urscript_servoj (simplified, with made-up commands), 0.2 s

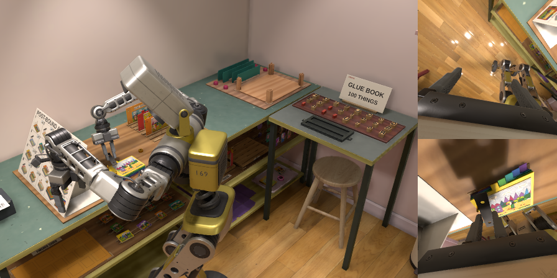R joints 100 39 -110 89 -57 77 -94, 432 -142 102, -29 28 -91, -69 -73 0, 22. L joints 23 117 6 116 127 -104 26, 271 378 329, 0 0 -100, 0 -100 0, 110. Torso joints 370. Base. Camera -422 1243 1185, 23 -81 -54, -96 -27 -1
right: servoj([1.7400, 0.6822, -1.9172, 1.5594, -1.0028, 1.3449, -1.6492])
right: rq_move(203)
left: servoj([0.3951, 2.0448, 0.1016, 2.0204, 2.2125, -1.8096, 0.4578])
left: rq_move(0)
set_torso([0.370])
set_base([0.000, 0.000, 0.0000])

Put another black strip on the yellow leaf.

right: servoj([1.7412, 0.6018, -1.9212, 1.5694, -0.9968, 1.3580, -1.7146])
right: rq_move(217)
set_base([0.000, 0.000, -0.0002])
